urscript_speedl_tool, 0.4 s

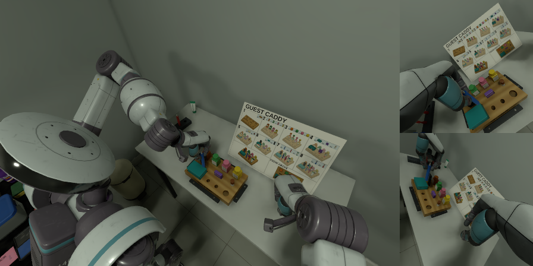R 176 603 208, 1 100 0, 10 0 99, 4, tips 21 41 153, 24 76 155, 9 54 93. L -77 633 436, 0 100 0, -73 0 -68, 0, tips 22 -45 153, 24 -74 154, 9 -56 79. Camera 1634, -10 74 66, 99 13 0

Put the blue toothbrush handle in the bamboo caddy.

speedl(in_tool([0.000, 0.000, 0.000, 0.00, 0.00, 0.00]), a=5) # right
rq_move(246) # right
set_thumb([0.000, 0.000, 0.000]) # right
set_index([0.000, 0.000, 0.000]) # right
set_middle([0.000, 0.000, 0.000]) # right
speedl(in_tool([0.072, 0.038, 0.142, 0.00, 0.00, -0.23]), a=5) # left
rq_move(255) # left
set_thumb([0.000, 0.000, 0.000]) # left
set_index([0.000, 0.000, 0.000]) # left
set_middle([0.000, 0.000, 0.000]) # left
